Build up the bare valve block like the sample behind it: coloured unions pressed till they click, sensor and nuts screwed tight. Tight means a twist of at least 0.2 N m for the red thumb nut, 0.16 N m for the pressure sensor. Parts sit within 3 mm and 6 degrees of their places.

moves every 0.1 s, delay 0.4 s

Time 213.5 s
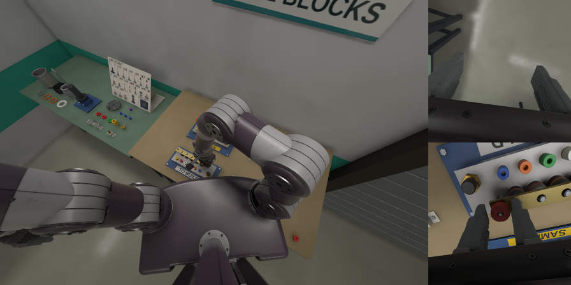C562 R493696319500600500411500545033e513574302 L382642252500600501463501407094e430536257

R501499499500446500500
R501499500500446500500
R501500500500447500500
R501500500500447500500
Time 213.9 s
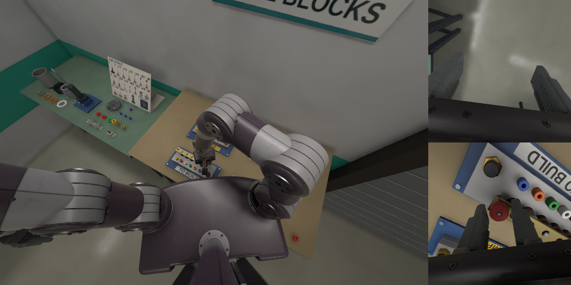C562 R493696319500600500406500465033e513574302 L382642252500600501463501407094e430536257

R501499500500447500500
R501499501500446500500e502501499 Le500499500
R501500501500446500500
R501500500500446500500
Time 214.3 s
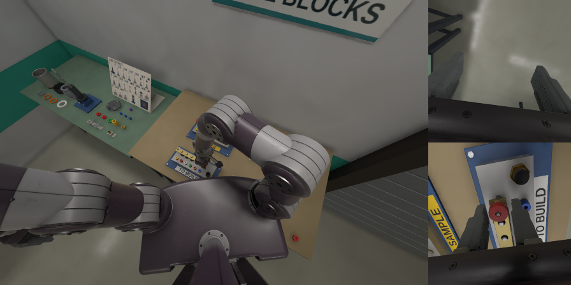C562 R493696319500600500463500407033e513574302 L382643252500600501463501407094e430536257

R501499500500446500500
R501499500500446500500
R501500500500447500500
R501500500500446500500
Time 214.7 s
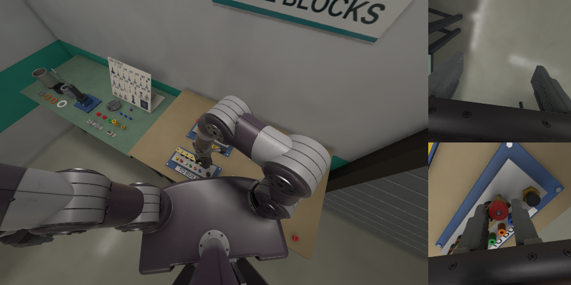C562 R493696319500600500543500410033e514575301 L382643252500600501463501407094e430536257

R501499500500446500500e501500499
R501499500500447500500
R501499500500450500500
R501499500500469500500
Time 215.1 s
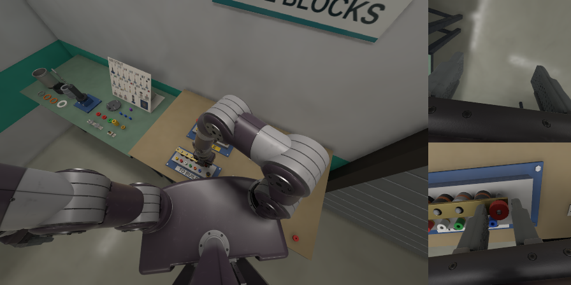C562 R493696319501600500595500470033e513574302 L382643252500600501463501407094e430536257

R501500499500490500500
hold
hold
R501500500500523500467
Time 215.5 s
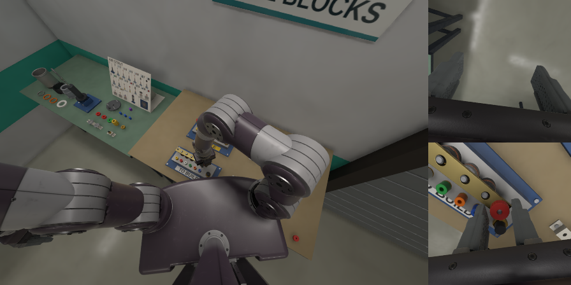C562 R493695319500600501587499549033e513574302 L382642252500600501463501407094e430536257

R501500500500546500500
R501499500500554501500
R501499500500553501500
R501499500500553500500
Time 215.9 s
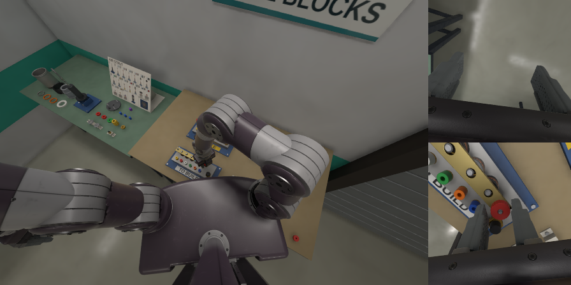C562 R493696319500600501583499556033e513574302 L382642252500600501463501407094e430536257

R501499500500554500500
R502499500500554500500e503501498 Le499499500
R502499500500553500500
R502499500500554500500
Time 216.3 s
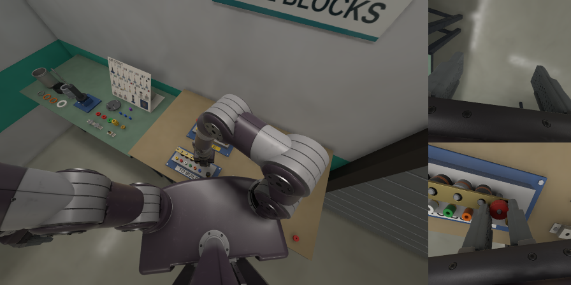C562 R493696319501600500599499484025e513574302 L382642252500600501463501407094e431536257

R503499499500554500500
R503499499500554500500
R503499499500554500500
R503499498500554500500
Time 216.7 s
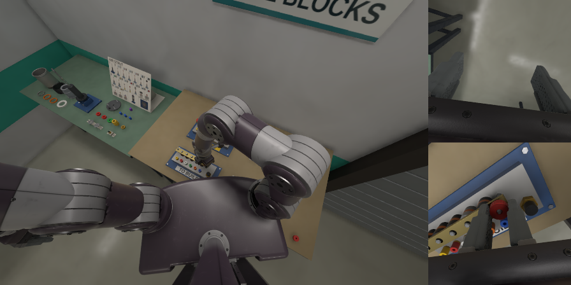C562 R493696319501600500555499417025e514575301 L382642252500600501463500407094e431536257

R503499498500553499500
R503499497500554499500
R503499497500554499500
R502499497500554499500
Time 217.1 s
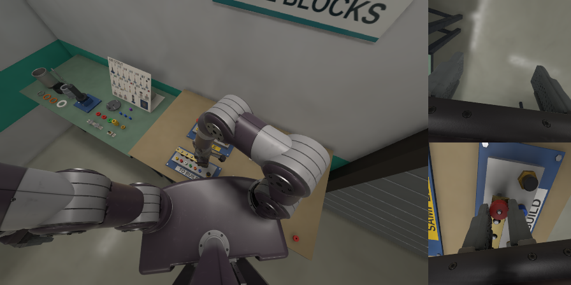C562 R493696319500600499475499403025e514574302 L382642252500600500463500407094e431536256

R502499497500553500500
R502499497499553500500e502501497 Le499499500
R501499497499554500500
R501499497499553500500
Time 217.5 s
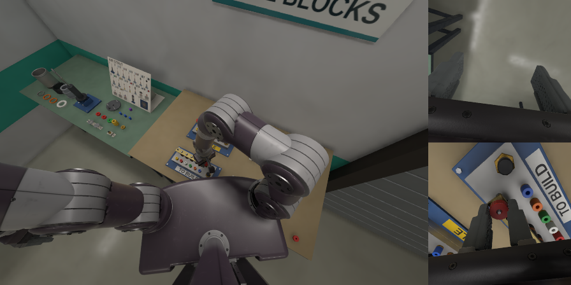C562 R493696319499600500412499453025e513574302 L382642252500600500463500407094e430536256

R501499497499553500500
R500499497500554500500
R500499497500553500500
R500499497499553501500
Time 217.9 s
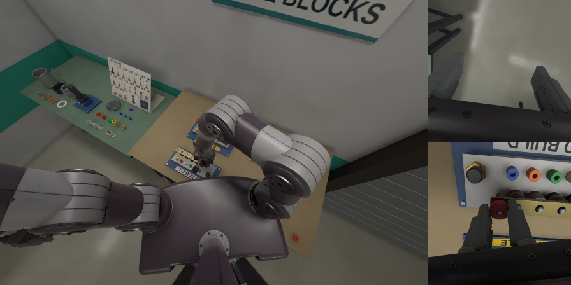C562 R493696319500600500406499533025e514575301 L382643252500600500463500407094e430536256

R500499498500554501500
R499499498500553500500
R499499498500549500500
R499499499500531501500
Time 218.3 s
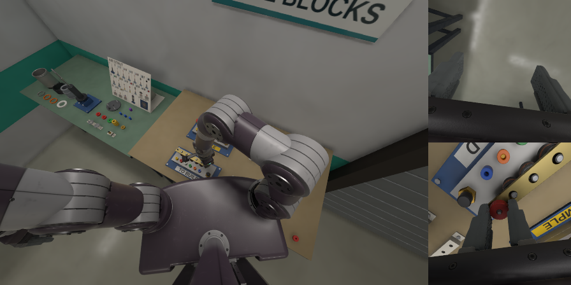C562 R493696319500600501460499592025e513574301 L382643252500600500463500407094e430536256

hold
hold
hold
R501499500500500500500
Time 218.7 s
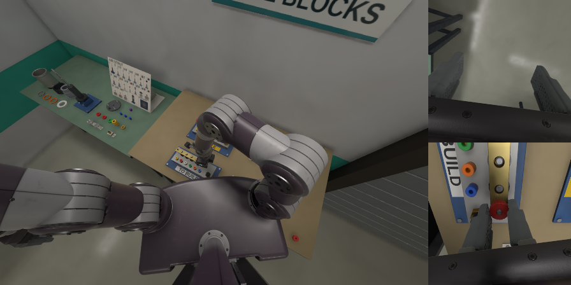C562 R493696319501600500539499592025e512574302 L381643252500600501463500407094e429536256

hold
hold
hold
R501499500500500500517
hold
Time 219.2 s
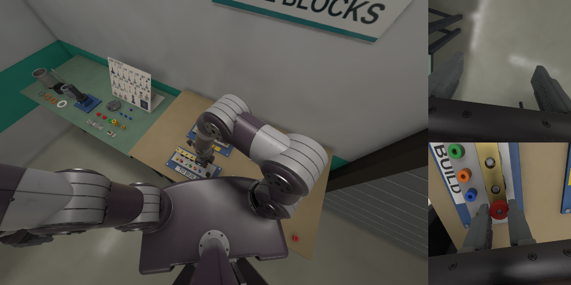C562 R493696319500600500547499588025e513574302 L382643252500600501463500407094e430536256

hold
R501500499
R501498499
R500491500
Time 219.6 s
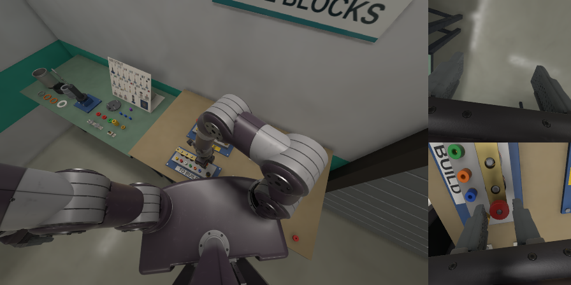C562 R494696319500600500548499588042e513574302 L382643252500600501463501407094e430536257

R507486503
R526486512
R543490521
R554495526
R560499528500501500500
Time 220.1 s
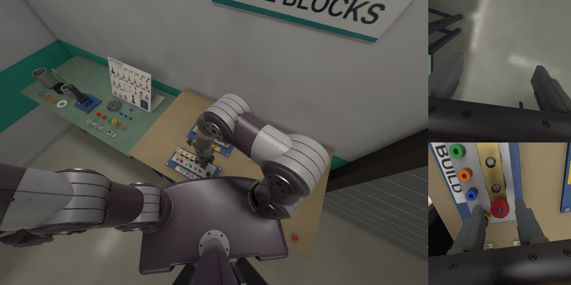C562 R493695319501600500547499588042e513573301 L382643252500600501463501407094e430536257

R562501527
R563503525
R564504522
R564504520501501499500
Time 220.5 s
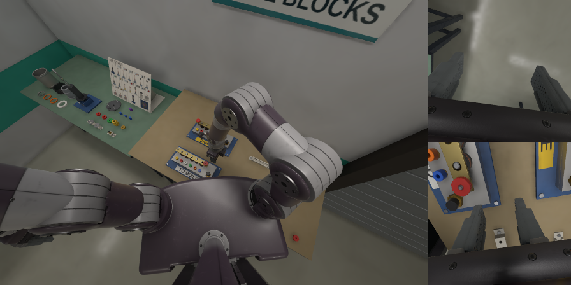C562 R510690327500600500547500588042e525568306 L382643252500600501463501407094e430536257

R565504518
R566504514
R567505510500501498500
R567506505
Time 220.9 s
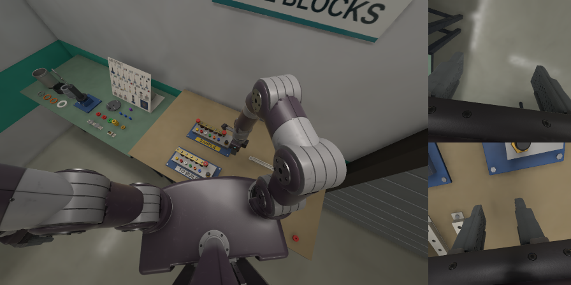C562 R537691338499600500548501588042e542569314 L382643252500600501463501407094e430536256

R567506496500501498500
R565506487e539510488 Le500500501
R560507475501502499500
R554507463
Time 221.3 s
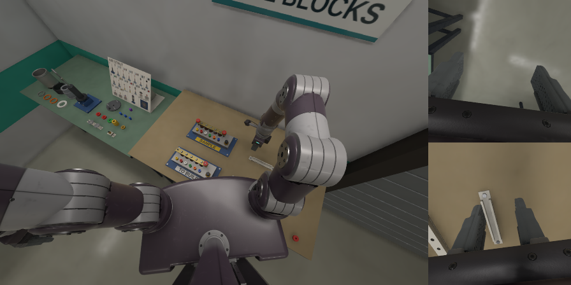C562 R565693345499600500550501587042e561572318 L381643252500600501463501407094e429536256

R544507452500501498500
R534507443499501498500
R523506438499502499500
R514505436
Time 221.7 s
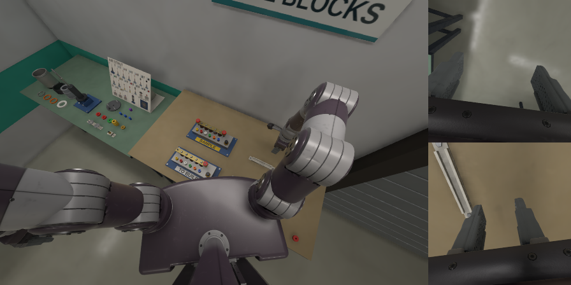C562 R593696340499600501551500586042e578576313 L381643252500600501463501407094e429536256

R507505434499501499500
R502505433
R497504433499501499500
R493504434e502501453
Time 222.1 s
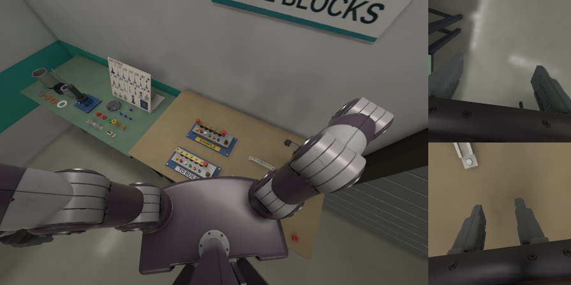C562 R608699317499600501553500585042e590577300 L381643252500600501463501407094e429536257

R491504434499501500500e497503450 Le500500500
R489504435e495503450
R487505434e492505450 Le500499500
R485507436499501500500e489507452 Le500500500
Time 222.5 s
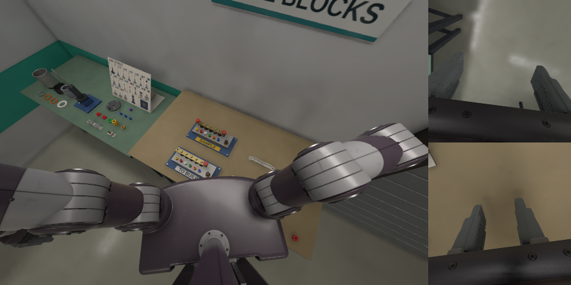C562 R610701288500600501554499584042e596576282 L381643252500600501463500407094e429536257

R484507439e488508454
R485509447e489510461 Le501501500
R489510463
R494509479
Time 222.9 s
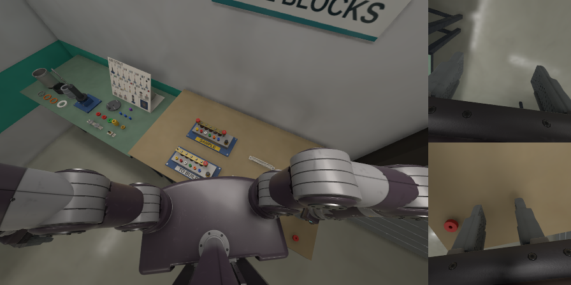C562 R607703262500600501555499584042e593577260 L381642252500600501463501407094e430536257

R498505492
hold
hold
R499500500
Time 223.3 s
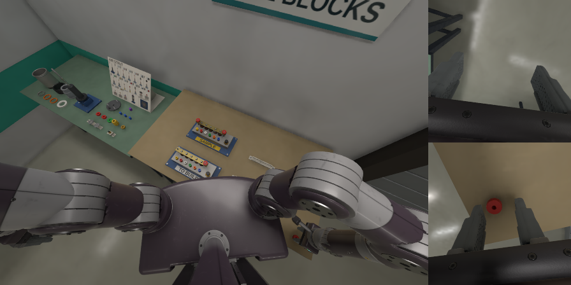C562 R601706237500600502556499583042e588581244 L381642252500600501463501407094e430535257

hold
R501502500
R504509500
R505515501
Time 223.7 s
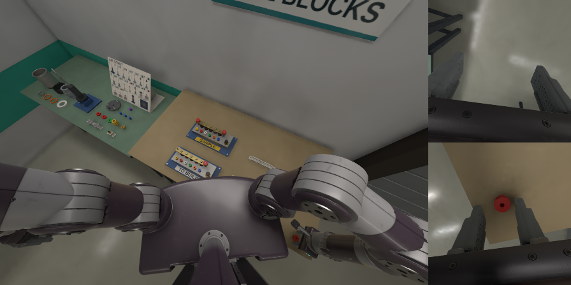C562 R600708234500600501556500583042e588582242 L381642252500600501463501407094e430536257

R503516501
R501512501
R500506501
hold
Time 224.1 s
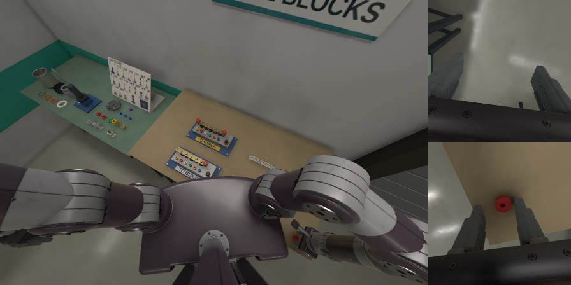C562 R601710234500600500556500583042e589584241 L381642252500600501463501407094e430536257

hold
hold
hold
hold
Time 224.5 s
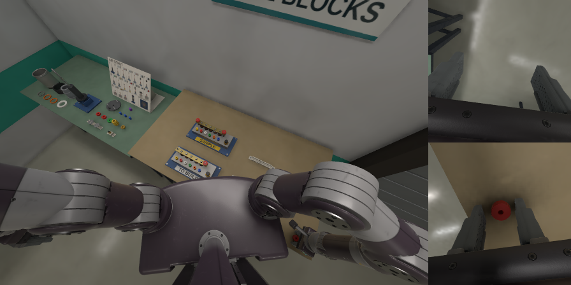C562 R601715234500600501556500583042e591589241 L381642252500600501463501407094e430535257

R500499502
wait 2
R500500501500501500460
R500500501500501500460
R500499501500500500460
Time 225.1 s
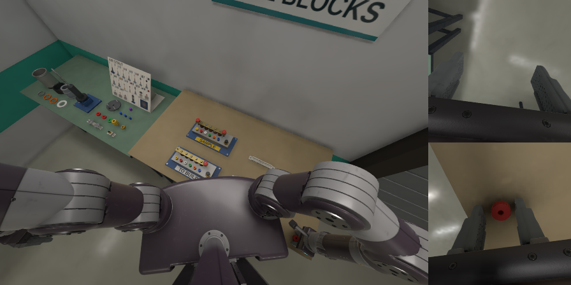C562 R601715234500600500556500583042e591589241 L381642252500600501463501407094e430535257

hold
hold
R500498501
R500494502
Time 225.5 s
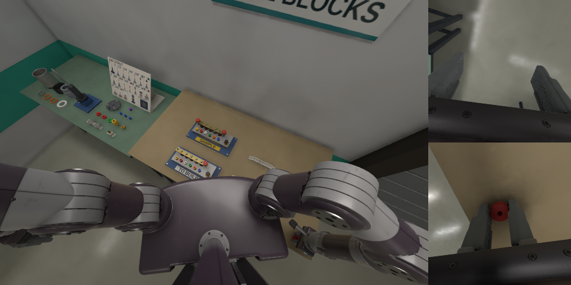C562 R601715234500600500556500583025e591589241 L381642252500600501463501407094e430535257

R501487513500494500500
R502480528500487500500
R504481545500478500500
R505486560500470500500
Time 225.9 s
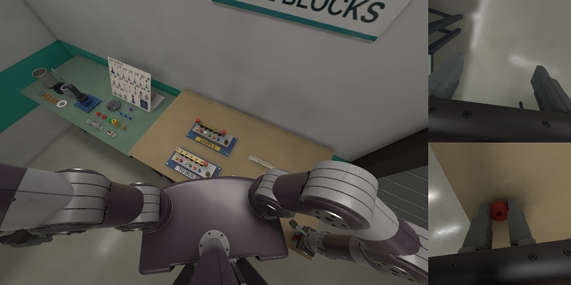C562 R601714234500600501556500583025e590589241 L381642252500600501463501407094e430535257

R504490566500467501500
R503492567500465501500
R502493567500463500500e486496555 Le500499500
R500493567500461500500
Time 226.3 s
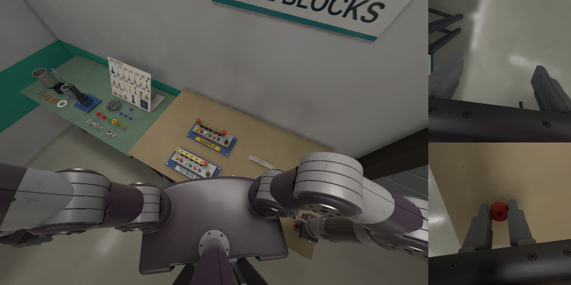C562 R603707249500600500534500594025e592582250 L381642252500600501463501407094e430535257

R497493568500459500500
R494493569501458500500
R490493568501456500500
R487493568501453501500
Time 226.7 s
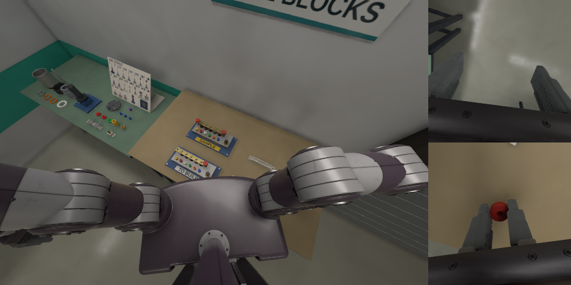C562 R603704278500600500480500598025e593578273 L381642252500600501463500407094e429536257

R483493566501451501500
R478492564501449501500e477502530 Le500499500
R474492560501448501500
R470492555501447502500
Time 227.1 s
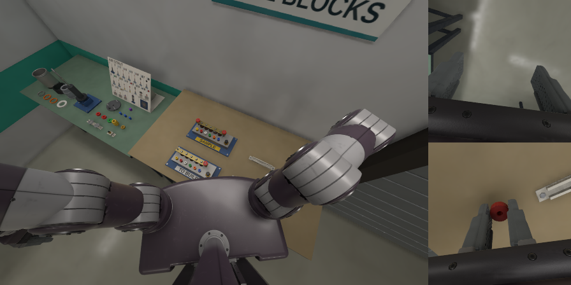C562 R600701304501600499430501572025e586577294 L381642252500600501463501407094e430536257

R467492550501447502500
R463492545501447501500
R458492539501448501500
R455492533501448501500
